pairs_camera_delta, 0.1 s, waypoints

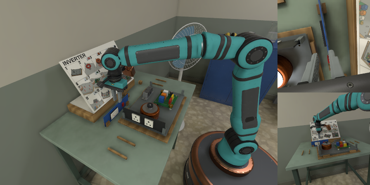R -113 35 733, 1 82 58, -90 -25 37, 21. Base. Camera 1385, -1 -82 -58

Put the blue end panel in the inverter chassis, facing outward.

position x=-8 y=+28 z=+27 rotation rx=+0.0 ry=+2.1 rz=+1.4 | base forward=+0 left=+1 turn_left=+0.0
